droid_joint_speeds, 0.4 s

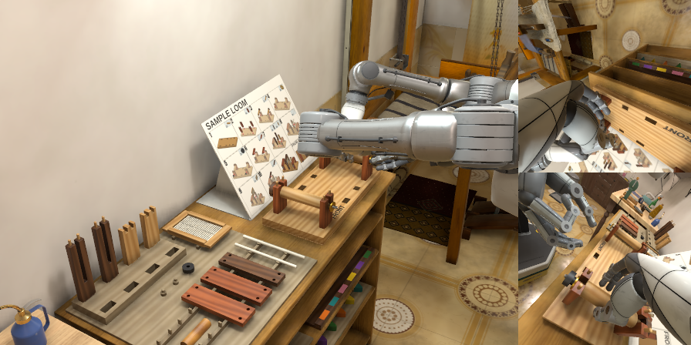R joints 59 21 -42 74 83 -89 -61, 663 -21 848, 2 -8 -100, -39 92 -9, 40, tips 14 23 134, 25 79 135, 7 79 135, -11 44 71. L joints 71 24 -96 124 22 -102 13, 531 9 884, 66 61 -43, -31 75 58, 36, tips 14 -25 134, 26 -77 136, 7 -77 135, -10 -43 72. Torso joints 708. Base. Camera -424 1069 1678, 71 -49 -51, -58 -82 -2

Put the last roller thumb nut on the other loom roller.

[0.01, 0.01, 0.01, 0.02, 0.01, -0.01, 0.02, 0.61, 0.000, 0.000, 0.000, 0.000, 0.000, 0.000, 0.000, 0.000, 0.000, 0.000, 0.000, 0.000, -0.29, 0.33, 0.11, 0.30, -0.60, 0.09, 0.61, 0.65, 0.000, 0.000, 0.000, 0.000, 0.000, 0.000, 0.000, 0.000, 0.000, 0.000, 0.000, 0.000, -0.002, 0.000, 0.000, 0.000]
